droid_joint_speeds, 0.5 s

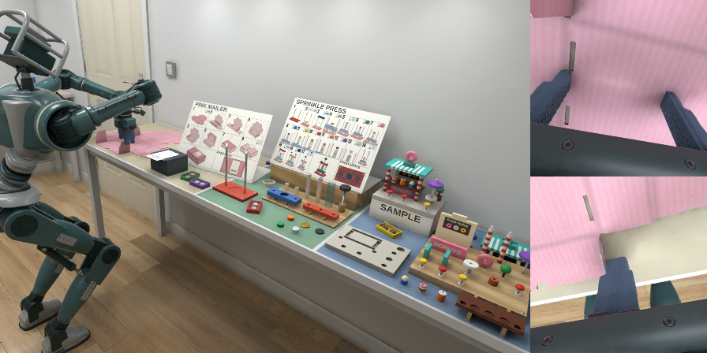R joints 113 20 -108 107 -72 75 -98, 387 -33 62, 1 -1 -100, 0 -100 1, 0. L joints 106 31 -115 93 -77 73 -124, 491 143 15, 1 0 -100, -1 -100 0, 96. Torso joints 257. Base. Camera -488 -1514 600, 74 55 -39, 62 -78 7

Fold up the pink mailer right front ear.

[-0.16, -0.35, -0.08, -0.22, -0.10, -0.14, 0.13, 1.00, 0.00, 0.00, 0.00, 0.00, 0.00, 0.00, 0.00, 0.12, 0.002, 0.000, 0.000, 0.000]
